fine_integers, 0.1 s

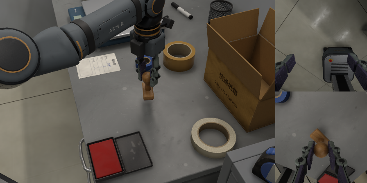R 479 -537 98, 0 -1 -100, -24 -97 1, 29. L 532 216 58, 0 0 -100, 0 -100 0, 106. Camera -66 -805 641, 62 35 -70, 46 -89 -3
47853,-53701,9796,31106,-3804,-23,2906,53170,21616,5828,-31390,-1,37,10599

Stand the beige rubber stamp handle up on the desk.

49260,-50955,9538,30607,-6769,-57,0,53184,21593,5828,-31405,1,17,10600
